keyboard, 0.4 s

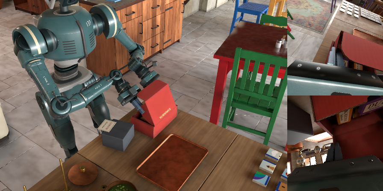R -5 816 1090, 64 56 -53, 66 -4 75, 2. L 100 816 1241, 70 56 -44, -50 -4 -86, 2. Base. Camera 942, 0 56 83, 100 0 0

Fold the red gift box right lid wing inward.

R> a11 f25 w8 k10 l13 x2 L> a11 f26 w6 k10 l14 x2
